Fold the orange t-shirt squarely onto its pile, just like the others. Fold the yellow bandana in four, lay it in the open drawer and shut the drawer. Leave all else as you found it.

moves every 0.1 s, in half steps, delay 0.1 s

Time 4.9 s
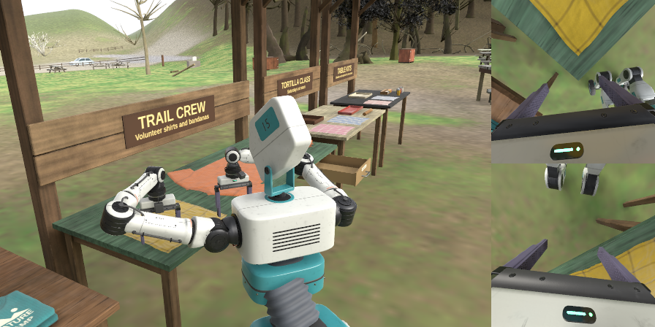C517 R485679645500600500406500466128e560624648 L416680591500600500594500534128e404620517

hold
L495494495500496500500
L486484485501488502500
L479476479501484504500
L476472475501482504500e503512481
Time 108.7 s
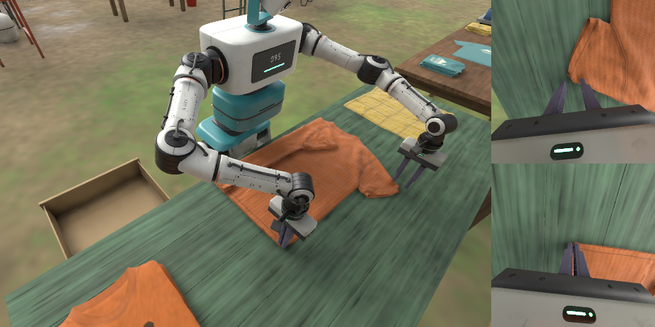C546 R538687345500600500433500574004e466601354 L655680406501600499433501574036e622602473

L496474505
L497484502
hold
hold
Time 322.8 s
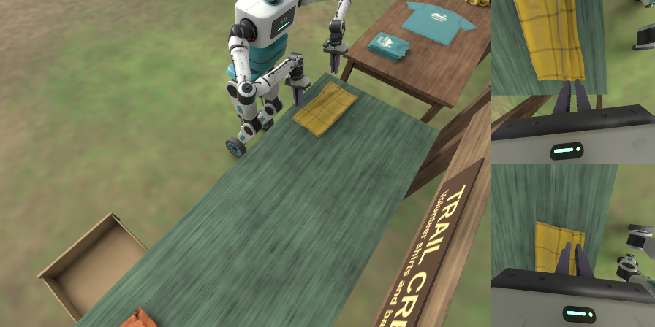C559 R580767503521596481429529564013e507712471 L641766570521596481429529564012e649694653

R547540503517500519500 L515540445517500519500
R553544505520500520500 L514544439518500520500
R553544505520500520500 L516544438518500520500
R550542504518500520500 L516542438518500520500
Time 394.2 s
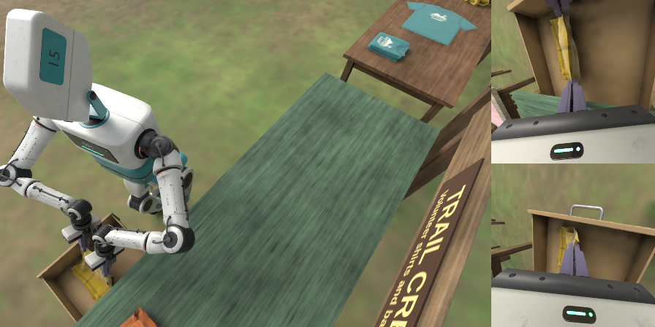C559 R331792317472590466558544569003e283723370 L361792292472589465557545569003e451708305

R514520516 L516520515
R514522516 L514520516
R511520515 L513520514
R512522517 L514522516
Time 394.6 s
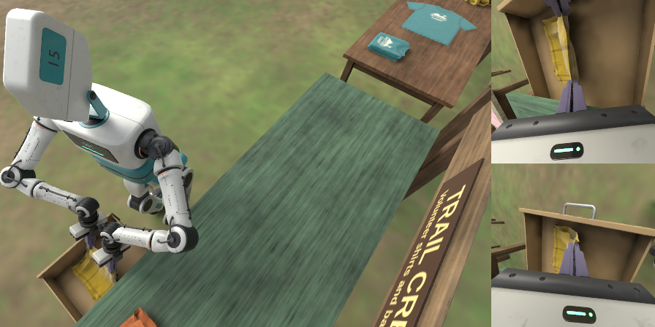C559 R334797320471589465558545568003e284726370 L364797295471589464557546568003e453710307

R512522517 L514522516
R512520517 L514520516
R512520517 L514522516
R514522516 L513522514
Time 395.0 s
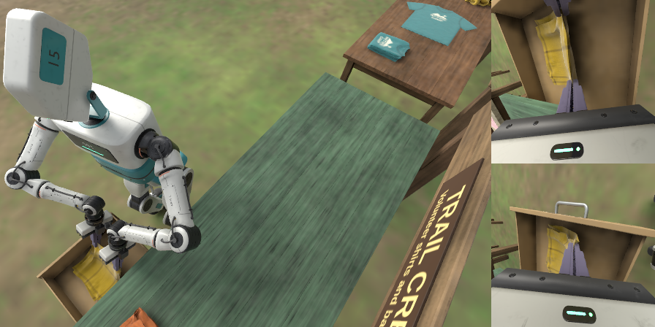C559 R337802324471589465558545568003e286730371 L367801299471589465557546568003e455713308

R514522516 L513522514
R512522517 L513520514
R511522515 L513522514
R511522515 L513522514
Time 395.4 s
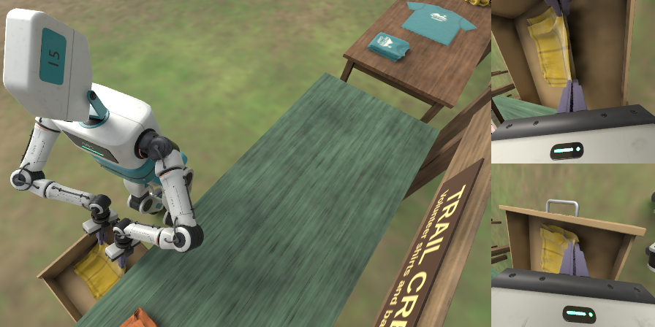C559 R340807327471589465557545568003e289733372 L370806302471589465557545568003e456716310

R510518513 L512520512
R509516511 L509516511
R507512510 L508512507
R502508505 L504508505
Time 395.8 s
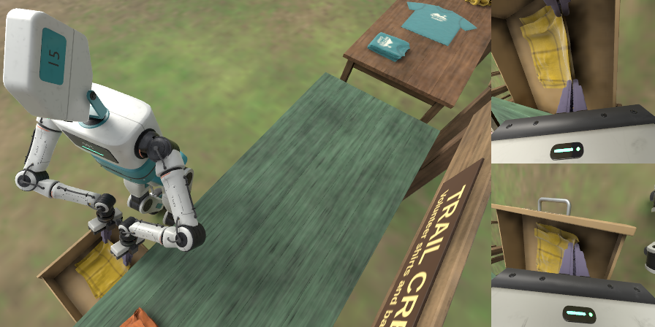C559 R342811330471589465558545568003e291735372 L372810305471589465557546568003e457718311

hold
R500500500
hold
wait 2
R500504500499500503500 L500504500499502503500
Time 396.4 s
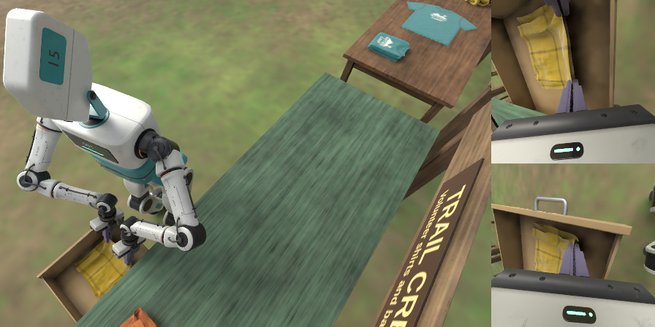C559 R343811330471589465558545568003e291736372 L372811305471589465557545568003e457719311

R501508502495500504500 L503508501495502504500
R502510504494500505500 L503510503494500505500
R502510504494500507500 L502512504494500505500
R501510502494500507500 L503510501494500505500
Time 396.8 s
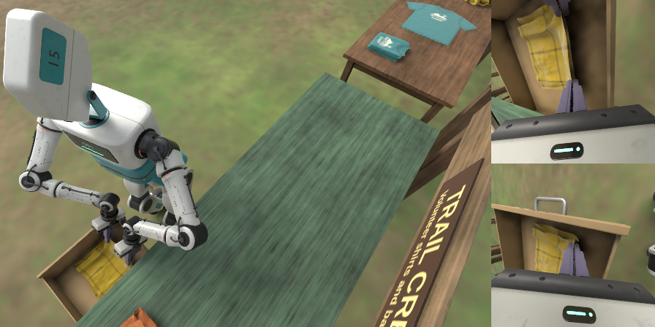C559 R343813331468587462556549567003e293737372 L373813306468587462556550567003e459721313

R501510502494500505522 L503508501495500504521
L501504502
L500502500498500501500
hold
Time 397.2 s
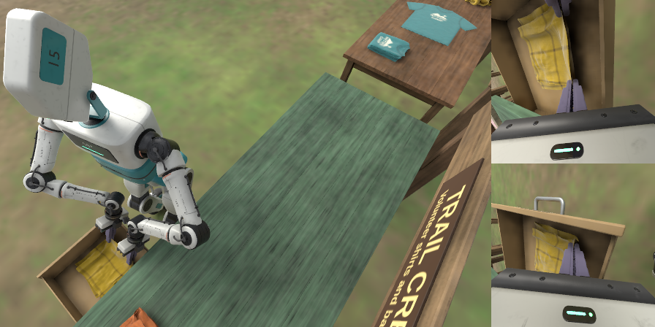C559 R343814331466585459554553565004e295738373 L373814306466585460554553565003e460723314

hold
hold
hold
hold
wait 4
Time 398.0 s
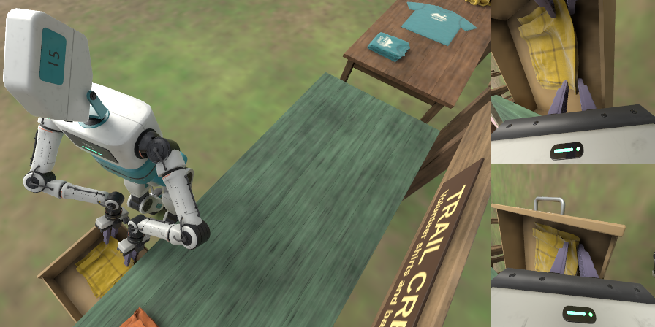C559 R343814331466585459554553565025e295738373 L373814306466585459554553565024e460723314

R502496504 L503496503
R505492506 L505492506
R509484511 L510484513502500499500
R514474516502500499500e502492490 L515476518
R514466516e501488488 L515468518501500497500e512480497
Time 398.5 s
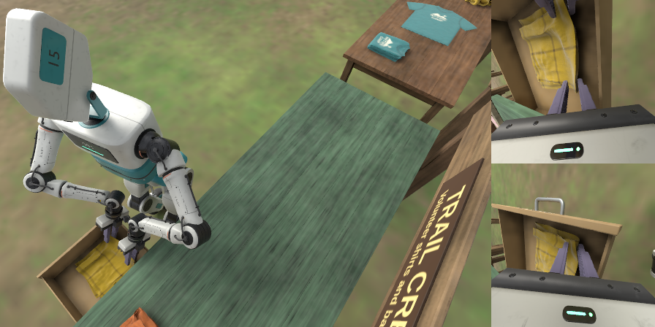C559 R345812333466585460554553565025e295737372 L374812308466585460554553565024e462721314

R511462515504500498500 L511464515e508476494
R507460510503500497500 L508460507503500497500
R502460505505500496500 L504458505505500496500
R503456503505500498500 L502456504506500495500
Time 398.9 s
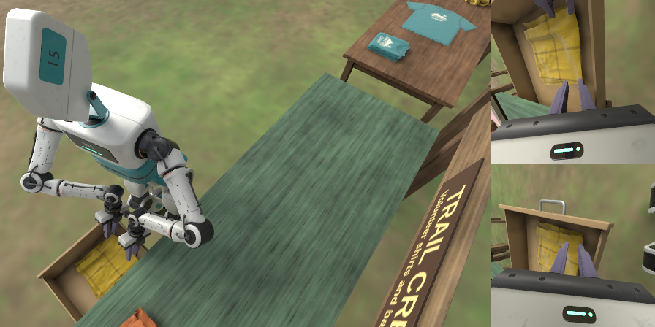C559 R347803336468586461555550567025e294735370 L377803311468586461556550566024e464716313

R503454503507500497500 L502456504506500495500
R502456504506500495500 L503454503506500495500
R501456502508500494500e487470486 L501454502508500494500
R498458501508500494500e484454479 L498458501508500494500
